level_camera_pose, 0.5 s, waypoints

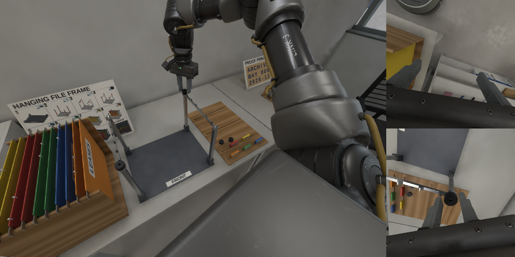R -38 367 585, 0 100 0, -86 0 50, 33. L -569 340 -70, 0 100 0, -79 0 -62, 110. Base. Head -38 47. Camera 643, 0 73 68, 100 0 0
R491592396500600500414500550033 L358585233500600500421500438110 B500500500 E500500

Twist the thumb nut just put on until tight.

R491592396500600500499500600014
